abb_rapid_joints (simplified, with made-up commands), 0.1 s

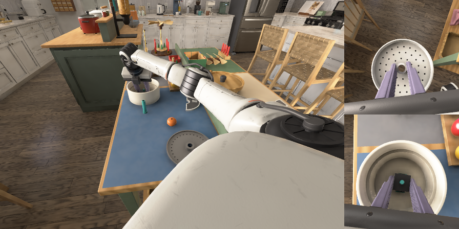R joints 75 41 -58 47 -134 86 60, 643 -530 36, 21 -35 -91, -85 -52 0, 39. L joints 93 47 -66 115 85 -98 -131, 478 167 194, 39 -12 -91, -31 -95 0, 24. Torso joints 326. Base. Head -54 40. Camera 119 -69 445, 45 -62 -64, -81 -59 0
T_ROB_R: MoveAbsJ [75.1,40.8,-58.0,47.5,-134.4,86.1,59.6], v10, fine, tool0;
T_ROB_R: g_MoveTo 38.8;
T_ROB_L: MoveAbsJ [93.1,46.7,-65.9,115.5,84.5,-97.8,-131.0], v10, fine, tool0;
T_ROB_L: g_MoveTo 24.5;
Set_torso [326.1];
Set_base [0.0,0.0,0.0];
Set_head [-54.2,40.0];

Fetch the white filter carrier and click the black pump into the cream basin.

T_ROB_R: MoveAbsJ [74.4,39.7,-58.0,44.6,-134.0,84.3,58.6], v150, fine, tool0;
T_ROB_R: g_MoveTo 28.8;
T_ROB_L: MoveAbsJ [93.1,46.2,-66.0,114.9,84.4,-97.8,-131.1], v30, fine, tool0;
T_ROB_L: g_MoveTo 0.0;
Set_base [-0.2,0.0,0.0];
Set_head [-54.1,40.0];
